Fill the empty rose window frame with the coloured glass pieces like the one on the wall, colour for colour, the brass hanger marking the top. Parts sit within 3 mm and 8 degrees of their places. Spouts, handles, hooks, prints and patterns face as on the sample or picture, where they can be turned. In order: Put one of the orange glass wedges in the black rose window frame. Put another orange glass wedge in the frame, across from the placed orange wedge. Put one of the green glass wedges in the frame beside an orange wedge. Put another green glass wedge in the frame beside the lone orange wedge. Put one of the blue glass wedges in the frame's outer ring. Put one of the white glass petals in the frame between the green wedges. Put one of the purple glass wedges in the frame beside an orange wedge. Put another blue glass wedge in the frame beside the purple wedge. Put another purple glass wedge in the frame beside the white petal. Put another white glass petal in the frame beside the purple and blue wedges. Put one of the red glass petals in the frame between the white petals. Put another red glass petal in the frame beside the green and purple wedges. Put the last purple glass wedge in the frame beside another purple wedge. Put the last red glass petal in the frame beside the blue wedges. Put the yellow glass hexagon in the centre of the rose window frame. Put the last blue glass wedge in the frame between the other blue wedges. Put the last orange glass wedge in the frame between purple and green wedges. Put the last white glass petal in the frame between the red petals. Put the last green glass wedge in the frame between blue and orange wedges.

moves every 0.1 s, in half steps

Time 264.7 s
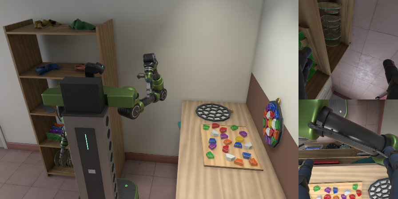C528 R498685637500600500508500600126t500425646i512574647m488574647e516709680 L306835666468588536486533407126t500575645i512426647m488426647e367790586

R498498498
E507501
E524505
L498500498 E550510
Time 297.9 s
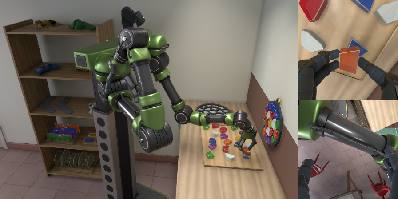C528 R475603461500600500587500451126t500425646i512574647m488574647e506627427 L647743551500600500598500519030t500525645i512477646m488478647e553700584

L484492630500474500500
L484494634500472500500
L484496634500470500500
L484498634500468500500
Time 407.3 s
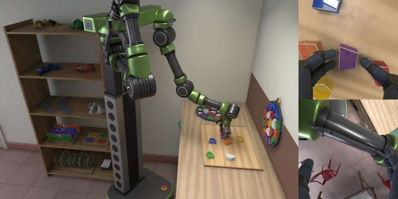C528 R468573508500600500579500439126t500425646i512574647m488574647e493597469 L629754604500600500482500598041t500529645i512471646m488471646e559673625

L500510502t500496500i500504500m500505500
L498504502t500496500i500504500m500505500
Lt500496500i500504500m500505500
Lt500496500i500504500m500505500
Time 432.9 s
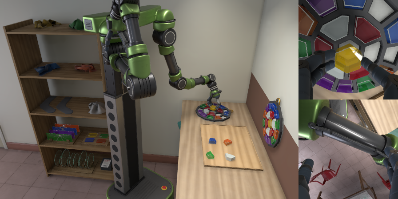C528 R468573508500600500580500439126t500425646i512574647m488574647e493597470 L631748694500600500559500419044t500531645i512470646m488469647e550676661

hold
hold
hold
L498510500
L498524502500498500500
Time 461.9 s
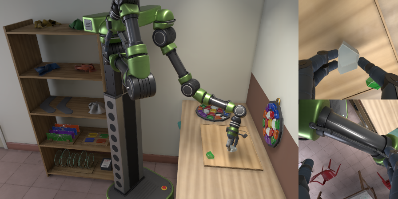C528 R467573508500600500579500439126t500425646i512574647m488574647e493597469 L628743556505600501430505428033t500525645i512475646m488475647e567667615

L537490606505546493500
L540494615505546493500
L541498621505546491500
L540500625505546491500
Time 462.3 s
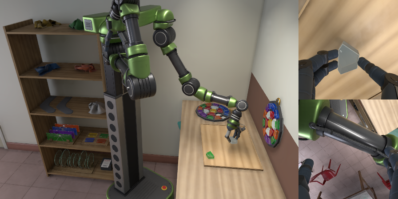C528 R468573508500600500579500439126t500425646i512574647m488574647e493597469 L635742576511599502413510451033t500525645i512475646m488475647e568668622

L541504629507546491500
L541504629507546491500
L539506630507546491500
L535504630505546491500
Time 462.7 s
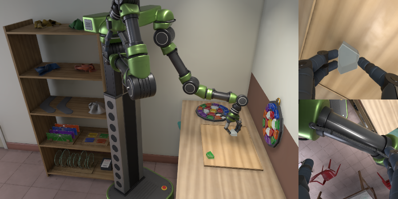C528 R468573508500600500579500439126t500425646i512574647m488574647e493597469 L643743599517599501404516478033t500525645i512475646m488475647e569669629

L533504632505546491500
L529502633507546493500
L525500634507546493500
L517498633508546497500
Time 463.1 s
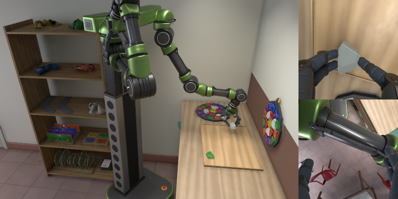C528 R468573508500600500579500439126t500425646i512574647m488574647e493597469 L649744622521598498402521507033t500525645i512475646m488475647e570670636

L507498635506546501500
L497498634507546505500
L489498633507546509500
L482498628508544511500
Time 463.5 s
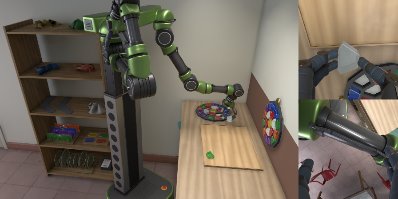C528 R468573508500600500579500439126t500425646i512574647m488574647e493597469 L649744646517598495408518535033t500525645i512475646m488475647e570670643

L477496625508544511500
L474498616508544511500
L472502608510546511500
L470506594510546513500
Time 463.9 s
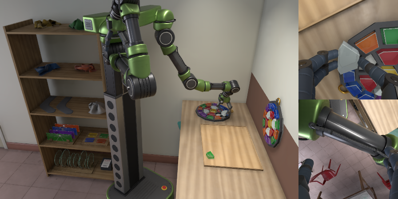C528 R468573508500600500579500439126t500425646i512574647m488574647e493597469 L645744668509599496420510559033t500525645i512475646m488475647e569670649

L473510583508544513500
L476514567508542511500
L480518552506536509500
L487514530505524505500
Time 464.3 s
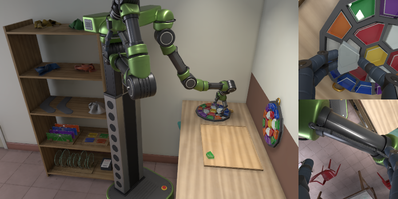C528 R468573508500600500579500439126t500425646i512574647m488574647e493597469 L640747681501600499438502578033t500525645i512475646m488475647e568671652

hold
hold
hold
hold
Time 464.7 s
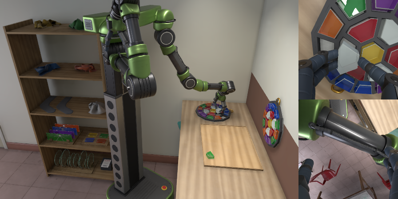C528 R468573508500600500579500439126t500425646i512574647m488574647e493597469 L640748682500600500442500581033t500525645i512475646m488475647e568671652

hold
L498498498
hold
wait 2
L498510500
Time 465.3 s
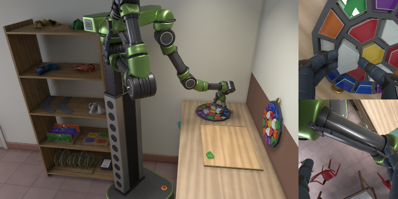C528 R468573508500600500579500439126t500425646i512574647m488574647e493597469 L640748682500600500442500581033t500525645i512475646m488475647e568671652

L498524500
L498532500
L498532500t500493498i500506498m500506498
L498524500t500498500i500502500m500502500
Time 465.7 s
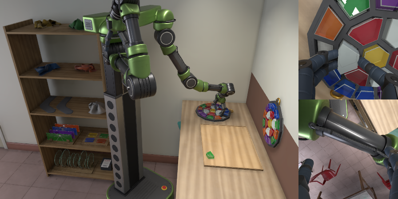C528 R468573508500600500579500439126t500425646i512574647m488574647e493597469 L640753682500600500442500581033t500525645i512475646m488475647e569670652

L498516500t500501500i500499500m500499500
L500506500t500502500i500498500m500498500
L500500498t500503500i500497500m500497500
L500498498
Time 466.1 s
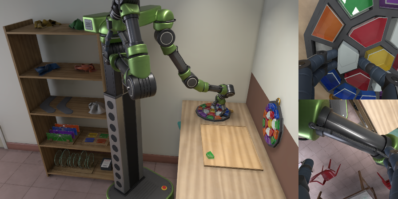C528 R468573508500600500579500439126t500425646i512574647m488574647e493597469 L640755682500600500442500581037t500527645i512473647m488473647e571669653

hold
Lt500502500
hold
Lt500502500
hold
hold
Lt500502500
L496498503
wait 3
L496478503t500503501
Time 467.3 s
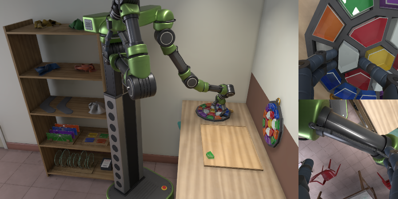C528 R468573508500600500579500439126t500425646i512574647m488574647e493597469 L640755682500600500442500581039t500528645i512472647m488472647e570669652

L494460499t500505501i500498500m500498500
L491454481497496496500
L485462458497490494500t500501500
L481472430496486490500
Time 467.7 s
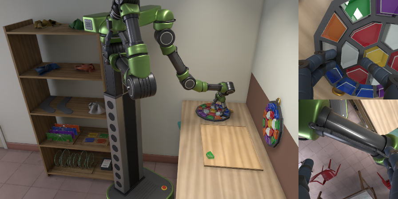C528 R468573508500600500580500439126t500425646i512574647m488574647e493597469 L639748679502600499440502580045t500532646i512470647m488470647e566672651

L476480411496482486500t500499500
L471488393493476483500
L468492384491472481500
L465494378487470482500
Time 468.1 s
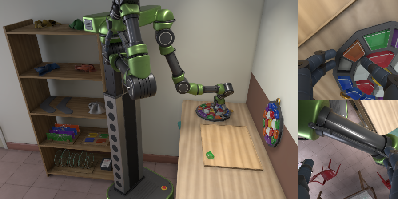C528 R468573508500600500579500439126t500425646i512574647m488574647e493597470 L635746661512599497430510570044t500532645i512470647m488470647e555677645

L464496374485468480500
L464498372485466482500
L461502370483464482500
L459502371484462486500
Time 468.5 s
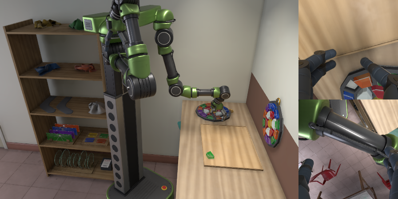C528 R467573508500600500579500439126t500425646i512574647m488574647e493597469 L629745638525597493419524553044t500531645i512470647m488470647e544680641

L458502373482460489500
L458500373483460493500
L456500373484460499500
L454500374485460504500
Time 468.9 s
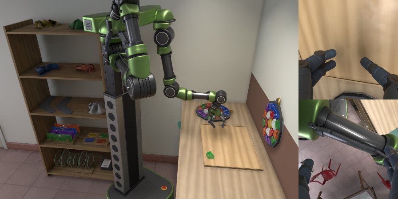C528 R467573508500600500579500439126t500425646i512574647m488574647e493597470 L621745615532594491410533529044t500531645i512470647m488470647e537681639

L452500374487462510500
L450500374488462516500
L450500374491464520500
L448500377496464523500
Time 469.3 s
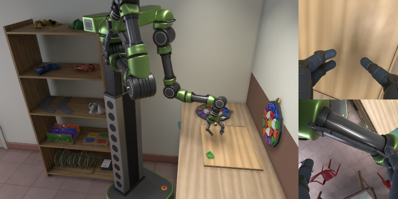C528 R467573508500600500580500439126t500425646i512574647m488574647e493597470 L612745592526596493404527505044t500531645i512470647m488470647e538681636

L447502379498466525500
L445502379500470524500
L445502383500472524500
L450504390502474524500
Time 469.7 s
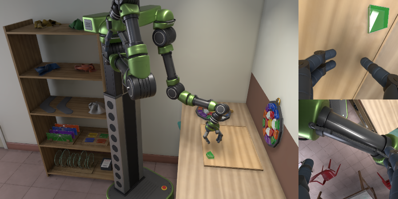C528 R467573508500600500580500439126t500425646i512574647m488574647e493597469 L602746571513599497402513486044t500531645i512470647m488470647e544679628

L454506402501478522500
L461508419501482518500
L468510438500486514500
L480506463
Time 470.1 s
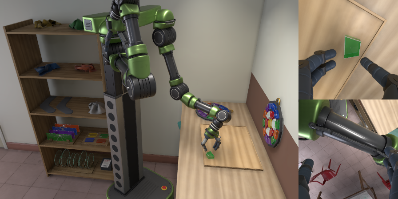C528 R467573508500600500580500439126t500425646i512574647m488574647e493597469 L594748555502600500403501475044t500531645i512470647m488470647e549675619

hold
L498500498
L500500502500500500500
hold
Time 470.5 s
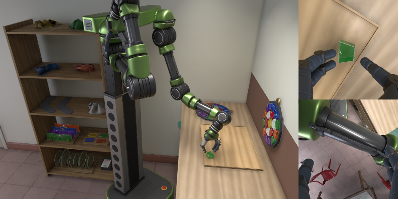C528 R467573508500600500580500439126t500425646i512574647m488574647e493597469 L593748553500600500404500473044t500531645i512470647m488470647e550675618

L500498502
L500500502
L502514502
L504528499
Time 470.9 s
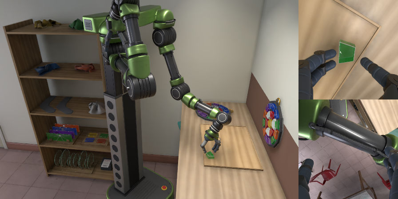C528 R467573508500600500579500439126t500425646i512574647m488574647e493597469 L593749553500600500404500473044t500531645i512470647m488470647e550674617

L504532499500498500500
L502528502t500496500i500504500m500505500
L500518502t500495500i500505500
L500510502t500495500i500505500m500506500
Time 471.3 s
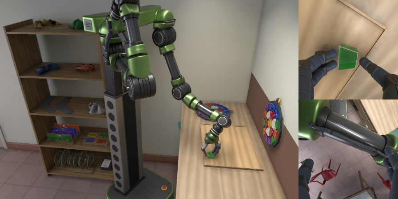C528 R467573508500600500579500439126t500425646i512574647m488574647e493597469 L594754553500600500404500472039t500529645i512473647m488473647e552673616

Lt500495500i500505500m500506500
L498500502t500495500i500505500m500506500
Lt500499500i500505500m500502500
Lt500498499i500502499m500502499
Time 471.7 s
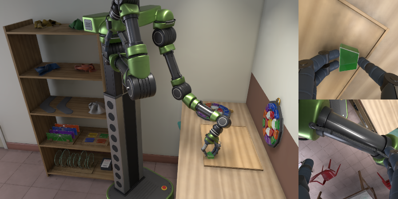C528 R467573508500600500579500439126t500425646i512574647m488574647e493597469 L594755553500600500404500472032t500526646i512477647m488477647e552673615

Lt500494498i500504499m500505498
Lt500489497i500506498m500507498
Lt500489497i500507498m500508498
hold
L501498504
hold
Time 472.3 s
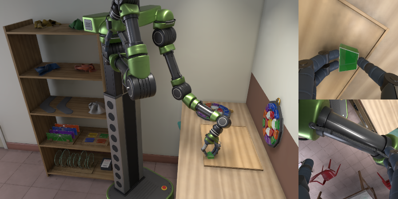C528 R467573508500600500579500439126t500425646i512574647m488574647e493597469 L594755553500600500404500472030t500524645i512477647m488477647e552673615

hold
L500498502
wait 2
L498488502
L498476502
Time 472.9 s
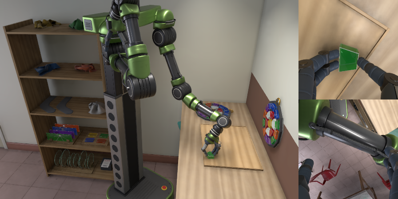C528 R467573508500600500579500439126t500425646i512574647m488574647e493597469 L594755553500600500404500472030t500524645i512477647m488477647e552673616

L498458502
L501448506
L507454521497504494500
L519466542496510490500
